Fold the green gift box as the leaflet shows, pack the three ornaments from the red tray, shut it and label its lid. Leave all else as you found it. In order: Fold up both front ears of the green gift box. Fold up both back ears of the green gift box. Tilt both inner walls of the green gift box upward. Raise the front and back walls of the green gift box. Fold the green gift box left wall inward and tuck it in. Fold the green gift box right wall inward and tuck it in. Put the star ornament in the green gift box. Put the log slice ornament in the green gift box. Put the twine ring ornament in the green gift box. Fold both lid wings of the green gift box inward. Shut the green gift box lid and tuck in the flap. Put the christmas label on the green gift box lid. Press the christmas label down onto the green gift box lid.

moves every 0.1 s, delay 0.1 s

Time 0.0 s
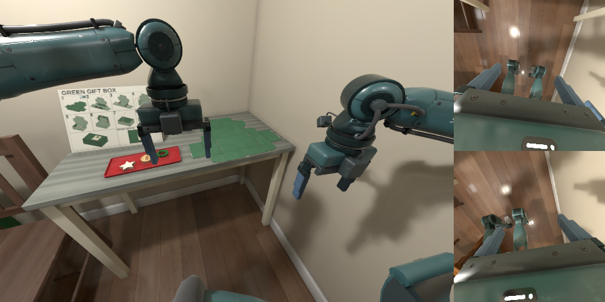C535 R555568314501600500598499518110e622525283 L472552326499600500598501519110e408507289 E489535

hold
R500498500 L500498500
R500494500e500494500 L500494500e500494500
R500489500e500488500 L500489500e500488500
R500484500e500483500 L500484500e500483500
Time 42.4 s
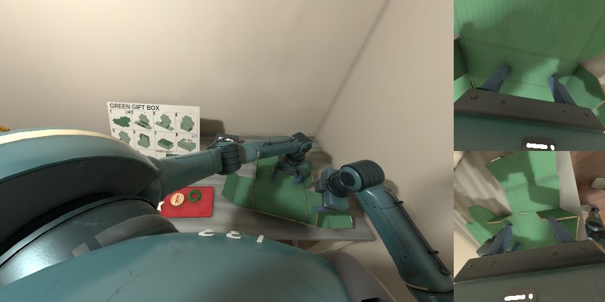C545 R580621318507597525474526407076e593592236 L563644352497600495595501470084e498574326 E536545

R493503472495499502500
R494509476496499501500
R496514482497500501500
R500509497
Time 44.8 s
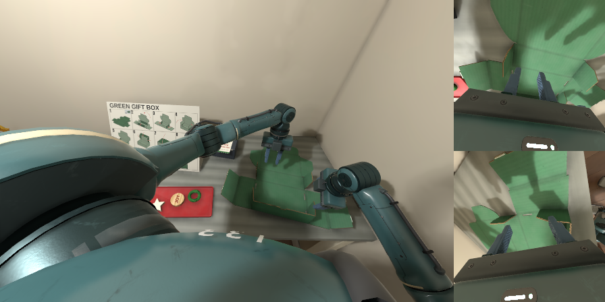C545 R581624323508595530475531408075e592592236 L544623364495598482596500473030e482569338 E536545

L484523509494500502500
L494529501493500502500
L500527497494500502470
L501521496495500502500
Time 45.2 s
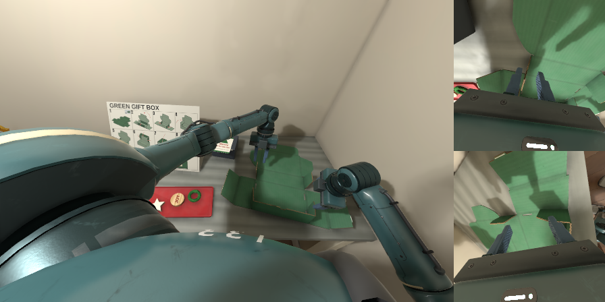C545 R581624323508595530475531408075e592592236 L535631369493596473596500473030e481570338 E536545

L501514497496500501500
L500508498498500501500
hold
hold
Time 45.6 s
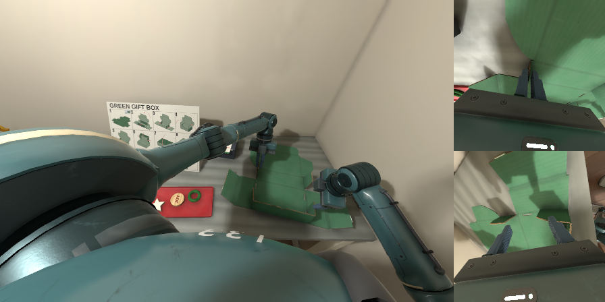C545 R581624323508595530474531408075e592592236 L535637367491594467596500473004e487569335 E536545

hold
hold
L500498499505500498500
L500495498511500497500
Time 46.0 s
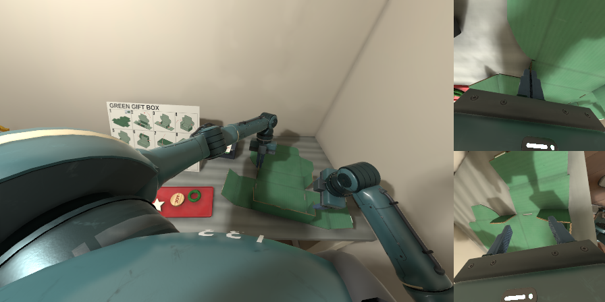C545 R581624323508595530474531408075e592592236 L535637367490594468596501473002e487569335 E536545

L498494496514500496500e460513507
L498494496515499495500
L498494495517499495500
L498494495518500495500
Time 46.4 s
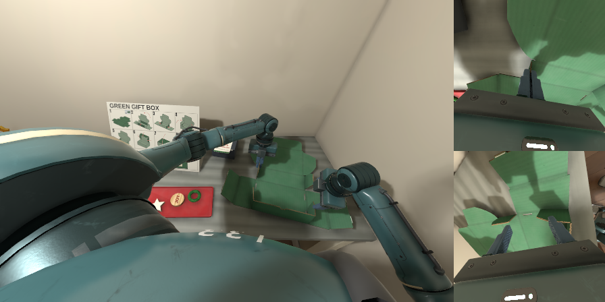C545 R581624323508595530474531409075e592592236 L535635365497599489596500473002e472575338 E536545

L498494494518500495500
L498494494518500495500
L498495493519499495500
L498496493518499494500
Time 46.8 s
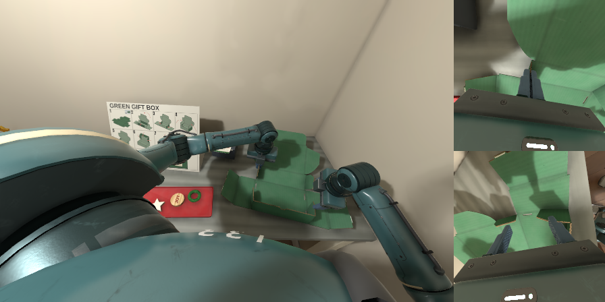C545 R581624323508595530474531409075e592592236 L534632362504599516596500473002e460578338 E536545

L498496493518500494500
L498497493518500495500
L498498493518500495500
L498499493518500495500
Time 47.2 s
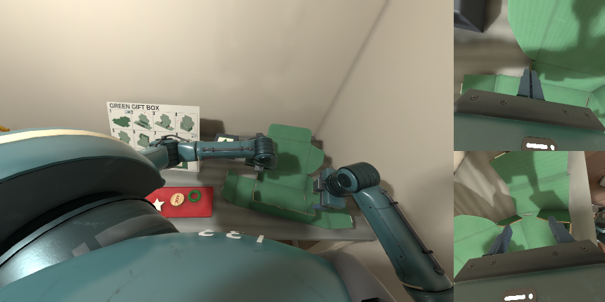C545 R581624323508595530474531409075e592592236 L533630359512590542596500473002e453581336 E536545

L497499492519499495500
L497501492518499495500e494507494
L497502493517500495500
L497503493518500496500
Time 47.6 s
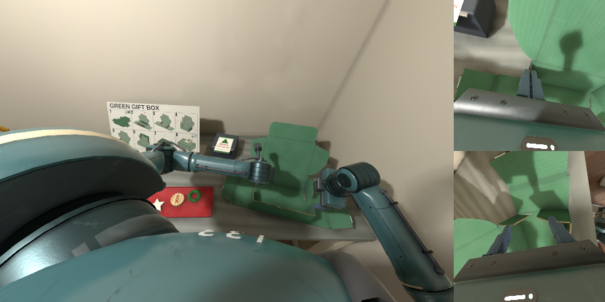C545 R581624323508595530474531409075e592592236 L532629354519572567596500472002e448585333 E536545

L497503493518499496500
L497504494517499495500
L496505494517499495500
L496506494517499496500
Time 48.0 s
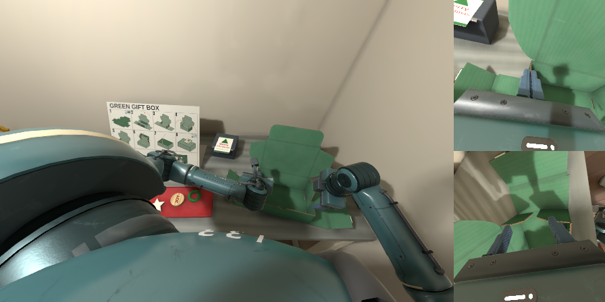C545 R581624323508595530474531409075e592592236 L531629351524553582596500472002e448588329 E536545

L497506496514499497500e505508493
L498505499507499498500
hold
hold
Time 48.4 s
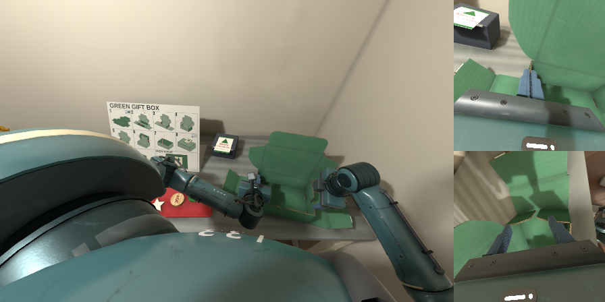C545 R581624323508595530474531409075e592592236 L531629348526537589596500472002e449592326 E536545

R500507500496500501505
R500508501492500502500
R500508501489500503500
R500508501488500503500e498490517
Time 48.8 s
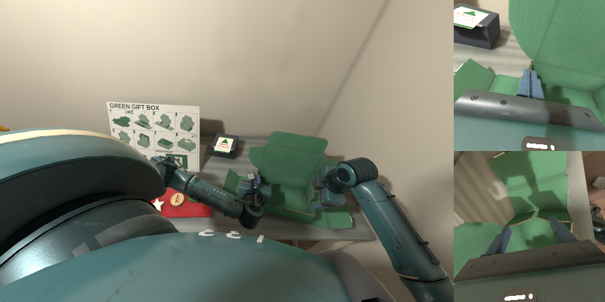C545 R581625324506597523474524406080e591591239 L531629348526537589596500472002e449592326 E536545

R500508501488500503500
R500508501489500503500
R499507501490499503500
R499506500492499502500 L499503503500499500524
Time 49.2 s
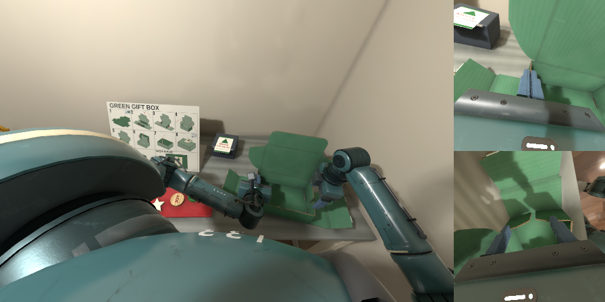C545 R582627324501600505473506404080e590587247 L531629348526537589596500472002e448592326 E536545

R500505500
hold
hold
hold
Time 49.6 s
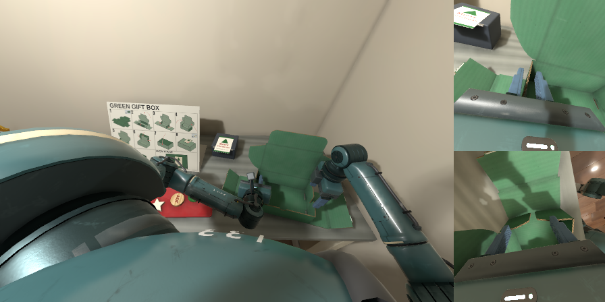C545 R582627325500600502473502404080e588585250 L530630349526537589596500472026e448592326 E536545

hold
R499506497498500500477
R498507493
R497508489 L500500499499500501500
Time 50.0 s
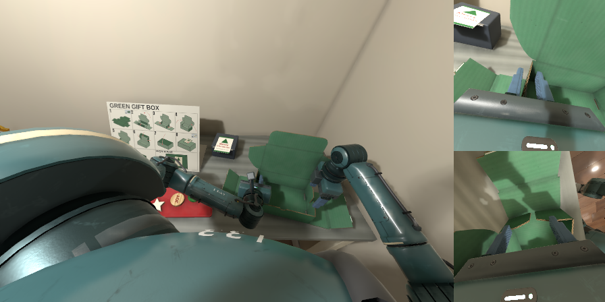C545 R582627324501600502473502404073e588585250 L530630349525537589596500473026e448592326 E536545

R498507491 L499494492493500502500
R499506495 L496487485486500504500
L494484482483500505500
L493484483483500504474
